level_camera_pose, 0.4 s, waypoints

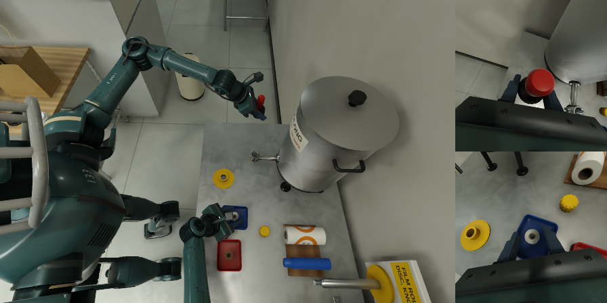R 33 793 171, 61 71 36, 51 0 -86, 48. L 135 629 521, 68 74 4, 7 -1 -100, 43. Base. Camera 839, 1 87 48, 100 -1 0
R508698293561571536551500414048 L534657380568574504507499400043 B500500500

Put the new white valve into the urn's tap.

R508698293561571536551500414024 L534657380568574504507499400033
